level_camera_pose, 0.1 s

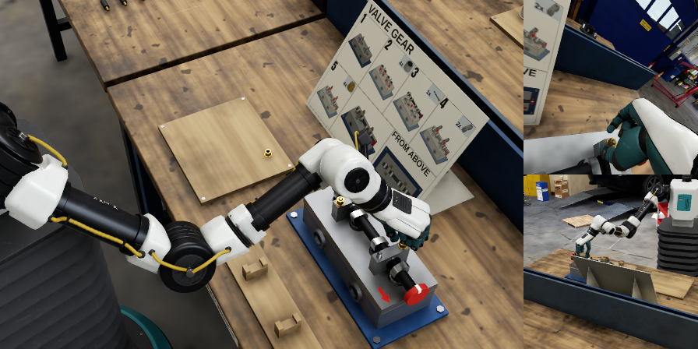R 266 1060 744, 9 100 1, 98 -9 -16, 10, tips 14 29 124, 15 65 125, 6 43 74, -10 41 64, -21 39 60. Base. Camera 1197, 0 76 64, 100 0 0
R566765436509600501598491484010t500500500i500500500m500500500r500500500l500500500 B500500500

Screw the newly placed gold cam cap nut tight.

R566765436509600501598491485011t500499500i500501500
